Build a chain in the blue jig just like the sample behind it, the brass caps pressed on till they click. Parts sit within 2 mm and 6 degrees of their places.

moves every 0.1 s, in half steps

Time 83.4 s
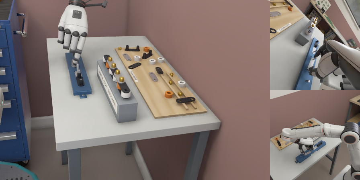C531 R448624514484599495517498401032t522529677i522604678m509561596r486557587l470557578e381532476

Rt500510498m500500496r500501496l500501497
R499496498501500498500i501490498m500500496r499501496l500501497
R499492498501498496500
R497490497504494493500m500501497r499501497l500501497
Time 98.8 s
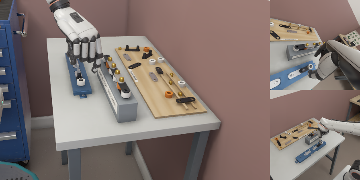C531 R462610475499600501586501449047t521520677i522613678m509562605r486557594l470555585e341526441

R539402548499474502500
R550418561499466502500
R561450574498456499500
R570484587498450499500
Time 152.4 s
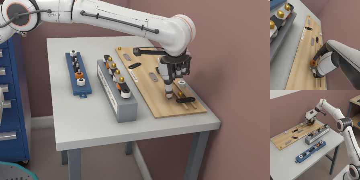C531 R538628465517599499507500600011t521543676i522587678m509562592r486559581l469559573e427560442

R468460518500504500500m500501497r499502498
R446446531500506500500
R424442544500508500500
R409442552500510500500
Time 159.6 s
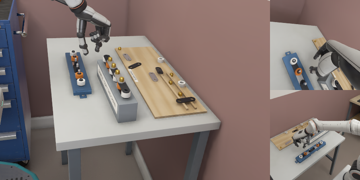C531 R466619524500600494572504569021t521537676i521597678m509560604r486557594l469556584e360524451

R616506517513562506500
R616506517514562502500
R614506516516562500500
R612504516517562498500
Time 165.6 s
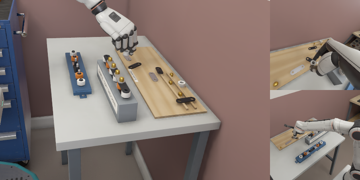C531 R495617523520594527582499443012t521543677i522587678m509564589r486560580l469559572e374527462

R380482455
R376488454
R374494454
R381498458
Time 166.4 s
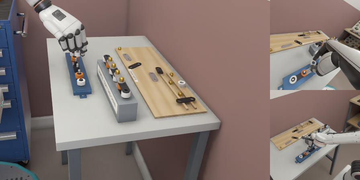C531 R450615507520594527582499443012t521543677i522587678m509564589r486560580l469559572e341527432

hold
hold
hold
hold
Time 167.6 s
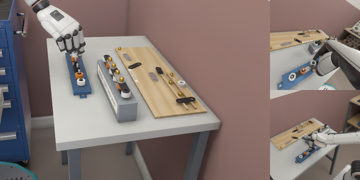C531 R449616507518595526582500443012t521543677i522587678m509564589r486560580l469559572e341527431

R500506500
R501510498
R501510498
R501510498
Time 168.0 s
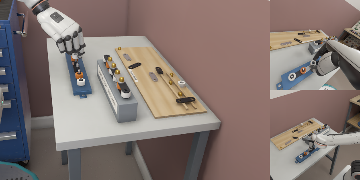C531 R449618507519595525583499444012t521543677i522587678m509564589r486560580l469559572e342527432

R501510498
R501510498
R500510500
R500512500
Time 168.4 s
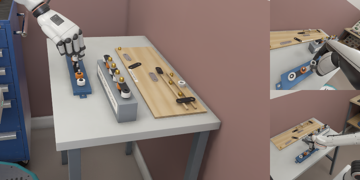C531 R449620507519595525582499443012t521543677i522587678m509564589r486560580l469559572e342527433

R501512498
R501510498
R501508498
R498510499
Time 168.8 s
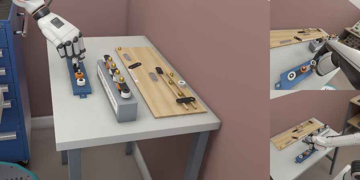C531 R449623507519595525582499443012t521543677i522587678m509564589r486560580l469559572e343527433

R500510500
R501510498
R501510498
R501512498
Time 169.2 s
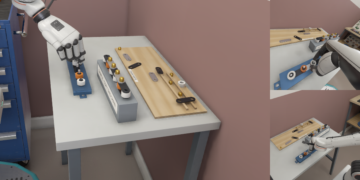C531 R449625507519595525582499443012t521543677i522587678m509564589r486560580l469559572e344526434

R501508498
hold
R498500499
hold
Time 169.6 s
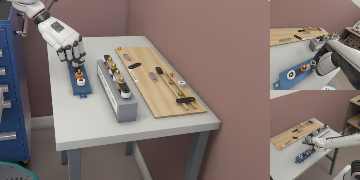C531 R449626507519595525582499443012t521543677i522587679m509564589r486560580l469559572e344526434

hold
Rt500505499i501495499
Rt499500500i500499500
Rt500499500i500501500
Rt500498500i500501500
Rt500498500i499502500
Rt500497500i499503500
Rt500495500i499508499m500497504r500500504l501498503
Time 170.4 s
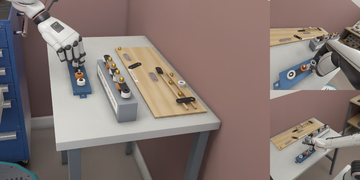C531 R449626507519595525582499443016t521540677i521590679m509564589r486560580l469559572e344526434

Rt500497500i500506499m500499505r500498505l501496505
Rm500499510r500496506l501498507
Rm500501507r500498507l500499504
R501494498m500500504r500500506l500500503
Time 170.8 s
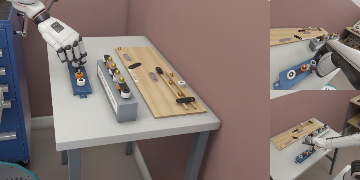C531 R449626507519595525582499443022t521536677i521597678m509562598r486557586l470556579e344526435

R501488498i500499500m500500503r500501505l500500502
R507470498m500500503r500500503l500500502
R518448496500504500500m500500503r500500503l500500502
R536428491500508500500m500500503l501500503
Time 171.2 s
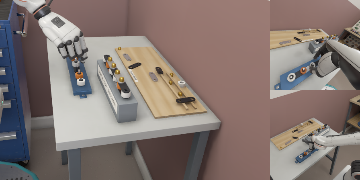C531 R450620506519595525582499443022t521536677i522597678m509562602r486557593l469556582e343527434

R559418487500512500500m500500503
R583420483501516498500
R601432480502520499500
R611460478502522499500
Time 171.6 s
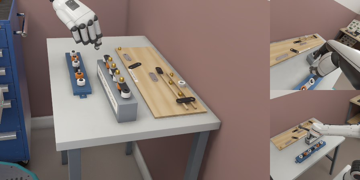C531 R467603503522595524575500434022t521536677i522597678m509562605r486557594l470556584e347525441

R623488475501524496500
R625514476501524496500
R627530474502526494500
R625536474502526494500
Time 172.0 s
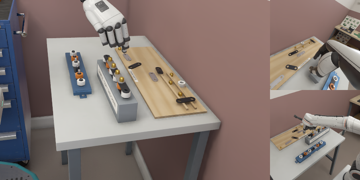C531 R494604498526594521562501422022t521536677i522597678m509562605r486557594l470556584e367525455

R627540474502526492500
R625540476502524492500
R623540475500524494500
R623540473500524494500
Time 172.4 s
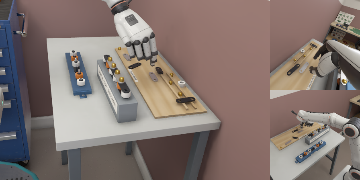C531 R522613492531594517546501411022t521536677i522597678m509562605r486557594l470556584e391533466

R621540475502524492500
R610536478502522492500
R596534482500520494500
R570530488500514494500
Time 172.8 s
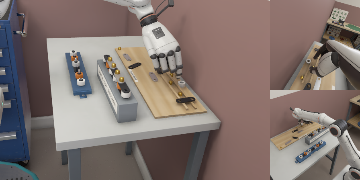C531 R544620488535593513533501406022t521536677i522597678m509562605r486557594l470556584e414549472

R541522493499508496500
R518510496501504496500
hold
hold
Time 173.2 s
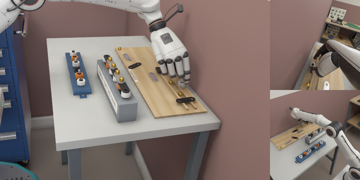C531 R553624486537592511527500404022t521536677i522597678m509562605r486557594l470556584e419555473

R498498499
hold
R498502499
R501508498
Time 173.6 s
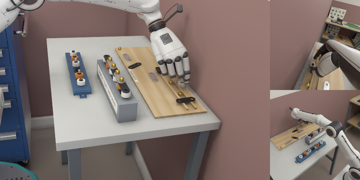C531 R552624486537592511527500404022t521536677i522597678m509562605r486557594l470556584e419554473

R501514498
R499520498
R499520498
R499514498500500500500
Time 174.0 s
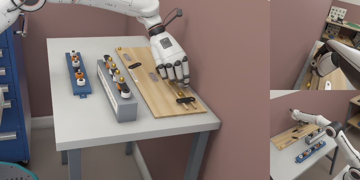C531 R553628486537592511527500404022t521536677i522597678m509562605r486557594l470556584e420555473

R498508499
hold
hold
hold
Rt500505500i500495500
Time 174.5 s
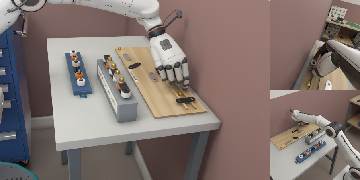C531 R553629486537592511527500404021t521537677i522597678m509562605r486557594l470556584e420555474

R499498498
Rt500506500i500495500
Rt500505500i500495500
Rt500505500i500495500
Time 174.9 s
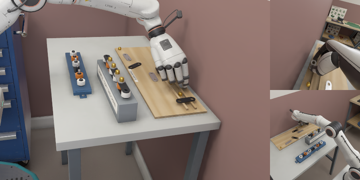C531 R553629486537592511527500404012t522543677i522590678m509562605r486557594l470556584e420555473

Rt500501500i500499500
Rt500504499i500496499r500500499
Rt500508497i501492497m500500496r500500496l500500497
Rt500510497i501490497l501500496
R496498499t500508498i501492498m500500495r500500496l501501496
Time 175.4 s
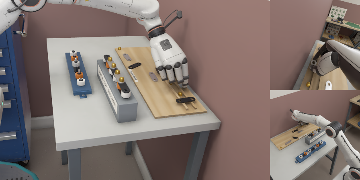C531 R553630486537592511527500404011t521544676i522589678m509562601r486557590l470556581e420555473

Rt500505499i500496499m500500495r500500496l501501496
Rt500504499i500497499r500500496
Rm500500496r499501496l500501497
hold
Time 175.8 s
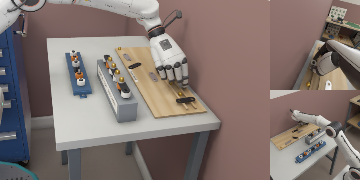C531 R553629486537592511527500404011t521544676i522590678m510563596r486558585l470558577e420555473

R499494498r499502498
R499486498
R490472499500496500500
R477458500500490500500
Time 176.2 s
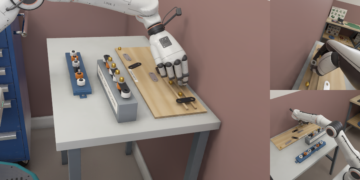C531 R551626486537592511530500404011t521544676i522590678m510563595r486559584l470558576e419554473

R458448501500480500500i501495499
R437450502500468500500t501505499i501494499m499500499
R421454501500460500500t501506498i501493498m500500497r500501498l500500499
R411458501502456501500t501508498i501492498m500501496r500501497l500501497
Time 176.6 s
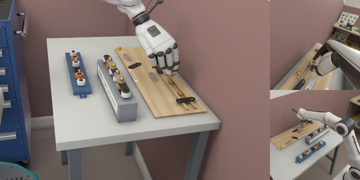C531 R537616487534592520552499415011t521544676i522589678m509563593r486559583l469558576e402539466

R404460503501454502500t501509498i501492498r500501497
R400458504499450502500t501510498i501491498m500501497r500501497l500501498
R395458505501446502500
R396458503501446502500r500501499
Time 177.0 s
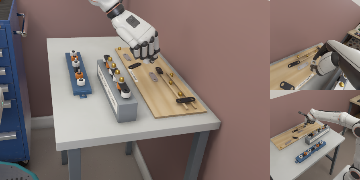C531 R514607489524592531581499441011t522544676i522589678m510564589r486560580l469559573e377527456

R406460502502452501500l501500499
R414464504501454502500
R418468505501456502500
R420474505501456502500
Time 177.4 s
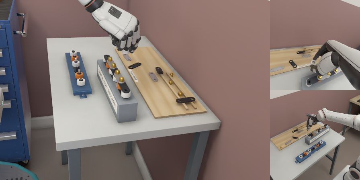C531 R497601490514592536594498467011t522544676i522589678m510564589r486561580l469559572e357524449

R420478505501458504500
R419486507503456505500
R417500509503454503500
R417510509501454502500
